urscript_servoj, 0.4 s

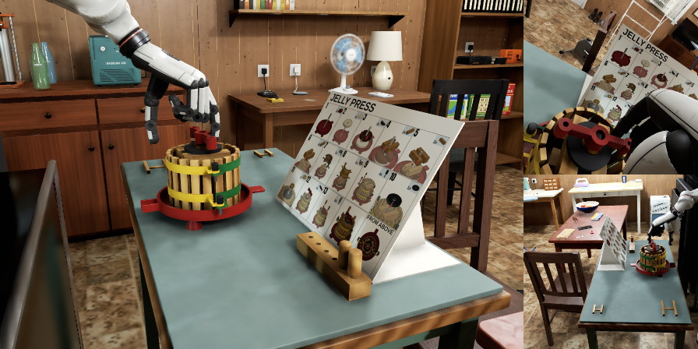R joints 8 1 112 -24 35 15, 631 -87 205, 1 1 -100, 93 -36 1, 72, tips 21 3 177, 22 132 178, 9 62 105, -14 57 94, -30 55 84. Torso joints 400. Base. Camera 354 -974 414, 44 84 -31, 89 -46 0
servoj([0.1369, 0.0233, 1.9580, -0.4230, 0.6184, 0.2618])
rq_move(120)
set_thumb([0.021, 0.003, 0.177])
set_index([0.022, 0.132, 0.178])
set_middle([0.009, 0.062, 0.105])
set_ring([-0.014, 0.057, 0.094])
set_little([-0.030, 0.055, 0.084])
set_torso([0.400])
set_base([0.000, 0.000, 0.0000])

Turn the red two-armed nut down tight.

servoj([0.1028, -0.0990, 2.0903, -0.4346, 0.6149, 0.2756])
rq_move(123)
set_index([0.021, 0.128, 0.178])
set_middle([0.008, 0.062, 0.105])
